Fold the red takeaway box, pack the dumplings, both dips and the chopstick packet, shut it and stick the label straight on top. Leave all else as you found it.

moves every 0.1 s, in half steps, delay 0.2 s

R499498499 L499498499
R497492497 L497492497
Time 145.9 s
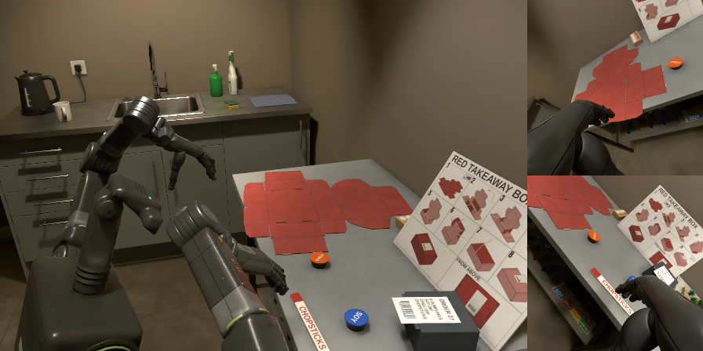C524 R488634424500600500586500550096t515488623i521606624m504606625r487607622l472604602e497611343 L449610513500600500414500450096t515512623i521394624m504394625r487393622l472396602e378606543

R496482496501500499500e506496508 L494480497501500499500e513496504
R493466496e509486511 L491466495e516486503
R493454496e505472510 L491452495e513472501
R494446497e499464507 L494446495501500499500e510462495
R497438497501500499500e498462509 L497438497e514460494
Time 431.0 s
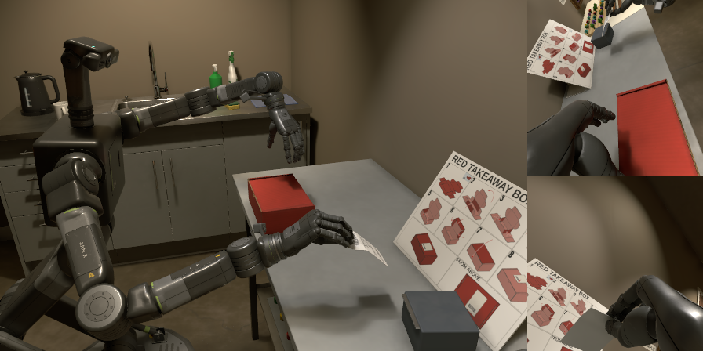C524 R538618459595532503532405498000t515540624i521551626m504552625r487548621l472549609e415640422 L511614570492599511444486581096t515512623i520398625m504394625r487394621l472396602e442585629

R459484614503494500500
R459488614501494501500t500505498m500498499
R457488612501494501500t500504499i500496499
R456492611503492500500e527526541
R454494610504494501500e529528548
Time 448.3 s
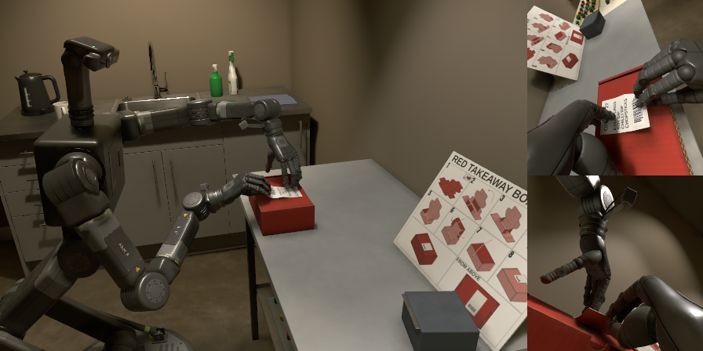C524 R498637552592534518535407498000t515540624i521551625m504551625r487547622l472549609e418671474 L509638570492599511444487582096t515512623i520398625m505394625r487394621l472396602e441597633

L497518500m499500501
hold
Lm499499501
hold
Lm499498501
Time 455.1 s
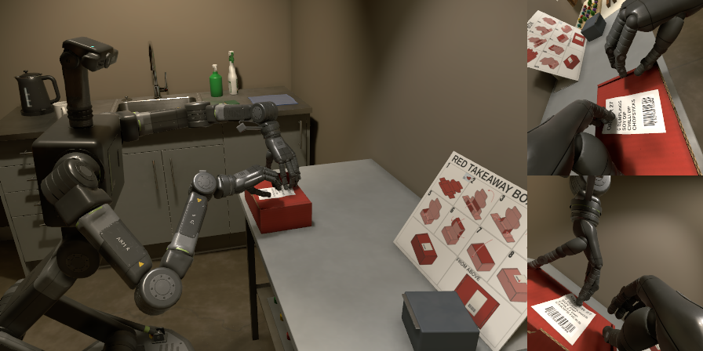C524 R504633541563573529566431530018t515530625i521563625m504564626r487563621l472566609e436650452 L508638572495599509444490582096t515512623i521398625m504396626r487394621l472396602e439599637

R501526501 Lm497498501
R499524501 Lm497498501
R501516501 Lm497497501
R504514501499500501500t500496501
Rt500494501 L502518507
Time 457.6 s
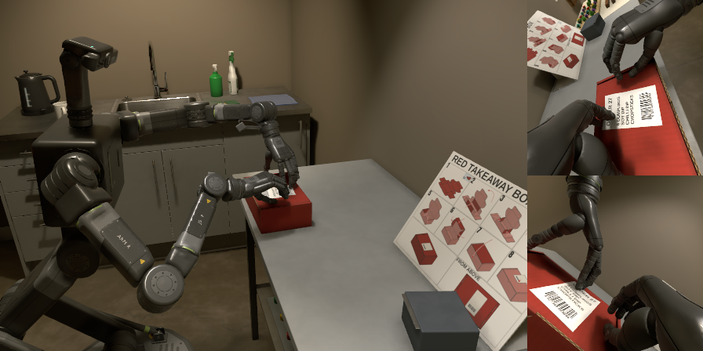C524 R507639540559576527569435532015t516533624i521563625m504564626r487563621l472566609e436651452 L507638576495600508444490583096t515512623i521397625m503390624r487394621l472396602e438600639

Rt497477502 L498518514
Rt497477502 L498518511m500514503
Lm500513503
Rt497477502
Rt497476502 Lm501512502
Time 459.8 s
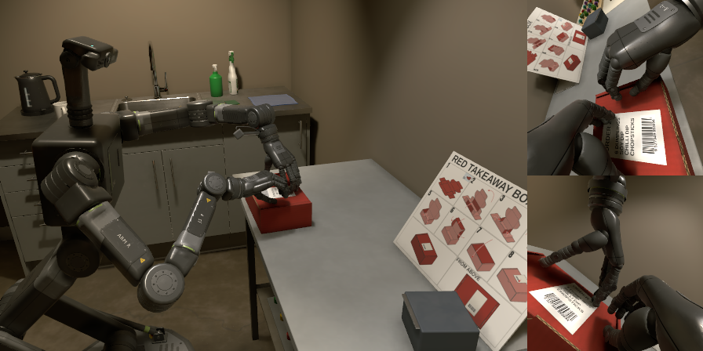C524 R506638541559576527569435532017t515531624i521563625m504564626r487563621l472566609e436650452 L508638562497599513439488579096t515512623i521397625m505394625r487394621l472396602e442597631

L456508506m500495500
L451506504m501501501
L448506501m501506502
L446506497m501508502
L447506495m501510503
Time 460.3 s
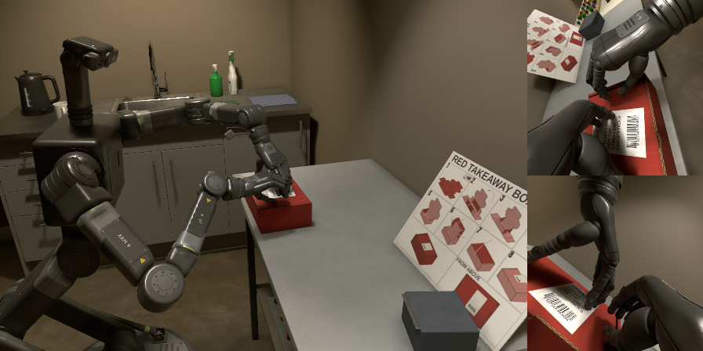C524 R507638540559576527569435532017t515531624i521563625m504564626r487563621l472566609e436650452 L498638563497599513439488579096t515512623i521397625m504383623r487394621l472396602e439596638

L447506495m501511503
L456506506m501511502
L464506519m502511502
L478506534m502510502
L484504545m501509502
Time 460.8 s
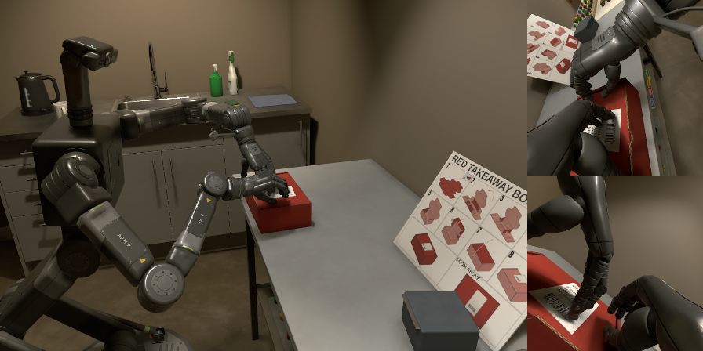C524 R507638540559576527569435532017t516531624i521563625m504564626r487563621l472566609e436650452 L488639564498599513439488579096t515512623i521397625m504391625r487394621l472396602e435597643

L492506550
L499506548e480498525
L517506529m499505501e496494504
L535504513m498504501
L547504499
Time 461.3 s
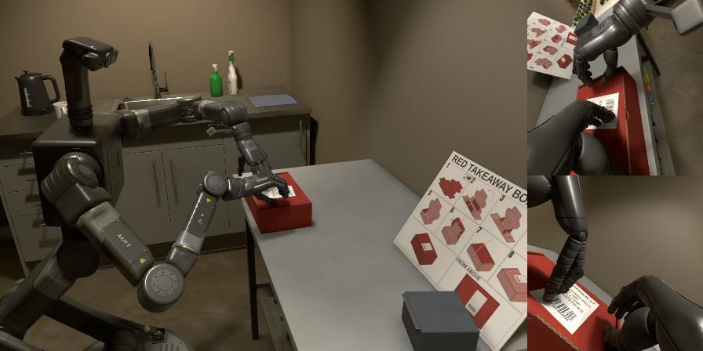C524 R506638540559576527569435532017t515531624i521563625m504564626r487563621l472566609e436651452 L488638574497599513440488579096t515512623i521396625m506398626r487394621l472396602e430597650

Rt497478501 L549504493m497499500
L544494494m498496500
L535482497m498493500
L522462506m498492499
Rt498479502 L508446518m500496499
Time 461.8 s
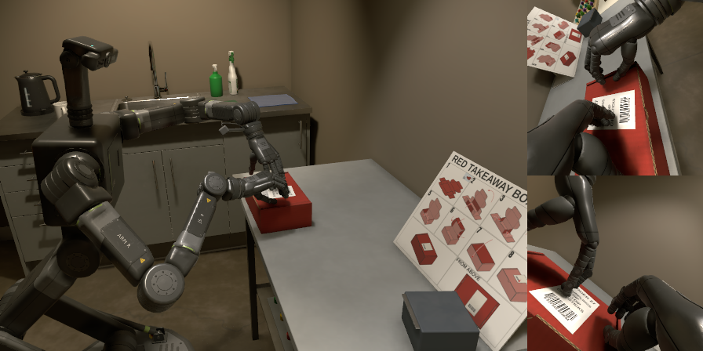C524 R507638541559576527569435532017t515531623i521563625m504564626r487563621l472566609e436650452 L498636573496599514440487579096t515512623i521396625m503397626r487394621l472396602e435596643

L495442538
Rt498479503 L487446553
L489464542m501500500
Rt497480503 L494484519
hold
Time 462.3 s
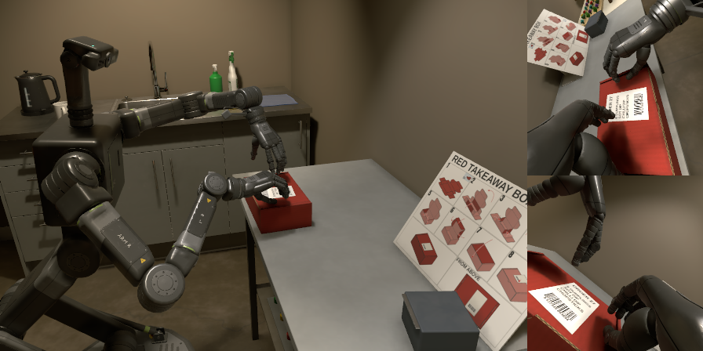C524 R507638541559576527569435532017t515531623i521563625m504564626r487563621l472566609e436650452 L497625582496599514440487579096t515512623i521396625m504394625r487394621l472396602e432592647

hold
hold
Rt498480503 L499498499
R499502499 L488494516499496499500
R497480497 L467486545496488499500e454492547
R495460485 L450480573494482497500e430494568
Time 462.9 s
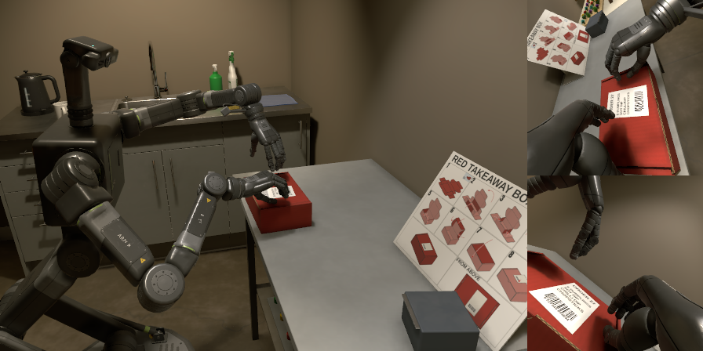C524 R506638540559576527569435532016t515532624i521563625m504564626r487563621l472566609e436650452 L497625582496599514440486579096t515512623i521396625m504394625r487394621l472396602e431592648

R491448465499500501500 L440476584493480496500
R490444440499500501500t500503499 L439478585493480496500
R493446418497502503500t501514498 L440478581493480496500
R496452407497502506500t502516498 L441478579493480496500
R494452403497500506500 L443478581491478498500
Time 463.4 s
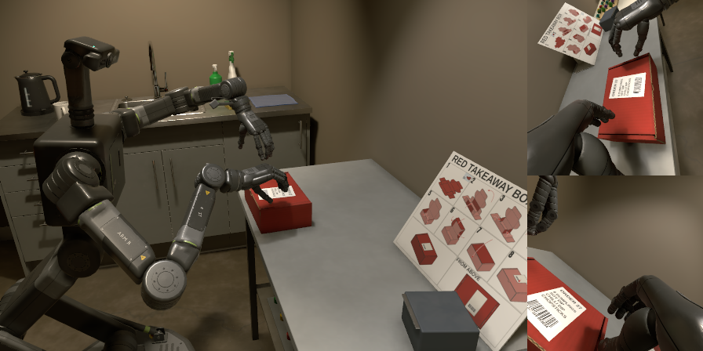C524 R505627530557578526571437532029t514519626i521563625m504564626r487563621l472566609e437643444 L483620602498600507427493568096t515512623i521396625m504394625r487394621l472396602e412592664

R493452404499500504500t501506499 L442478582491480498500
R493452404499500504500 L442478582491480498500
R494462424499500504500t500501500 L452482565494484497500
R495478458e481466464 L473490535
hold
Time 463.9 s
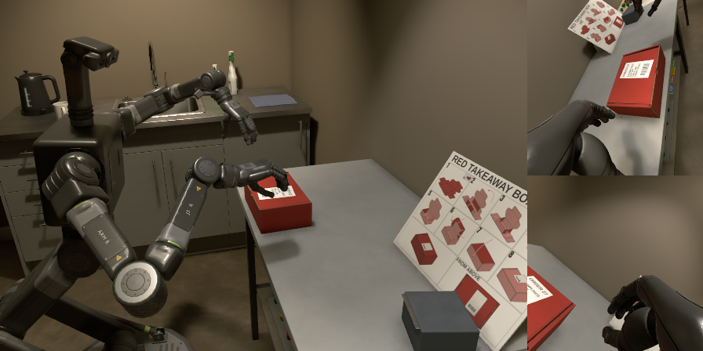C524 R504617509554580525573440533018t515530624i521563625m504564626r487563621l472566609e429630425 L471616620500600500417500556096t515512623i521396625m504394625r487394621l472396602e389594674

R503500500
hold
hold
hold
R497498497
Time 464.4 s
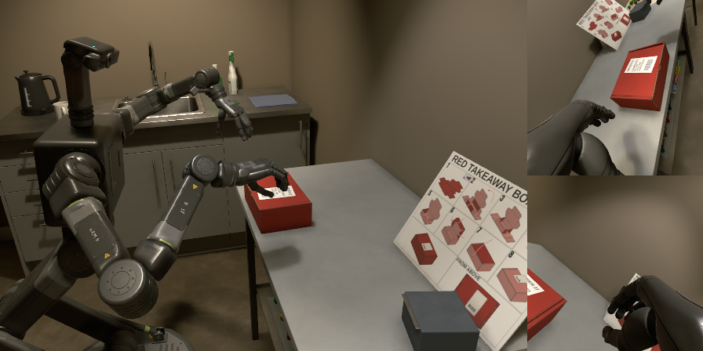C524 R504616506554581524574441533018t515530625i521563625m504564626r487563621l472566609e429628424 L469615622500600500416500554096t515512623i521396625m504394625r487394621l472396602e388594674

R497500497
R497500497
hold
hold
hold
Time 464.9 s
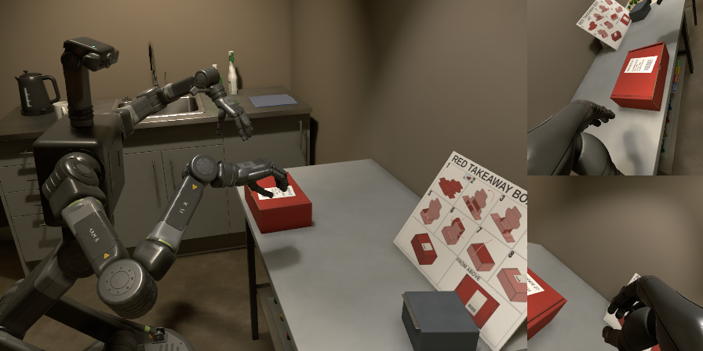C524 R503616506554581524574441533018t515530625i521563625m504564626r487563621l472566609e428628423 L469615622500600500416500554096t515512623i521396625m504394625r487394621l472396602e388594674

hold
hold
hold
hold
hold
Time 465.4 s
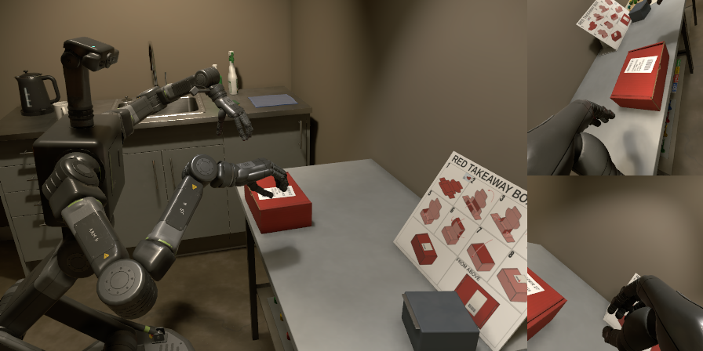C524 R503616506554581524574441533018t515530625i521563625m504564626r487563621l472566609e428628423 L469615622500600500416500554096t515512623i521396625m504394625r487394621l472396602e388594674

hold
hold
hold
hold
hold
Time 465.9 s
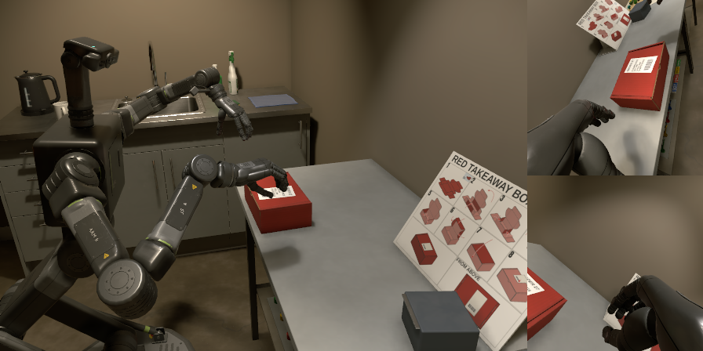C524 R503616506554581524574441533018t515530625i521563625m504564626r487563621l472566609e428628423 L469615622500600500416500554096t515512623i521396625m504394625r487394621l472396602e388594674

done
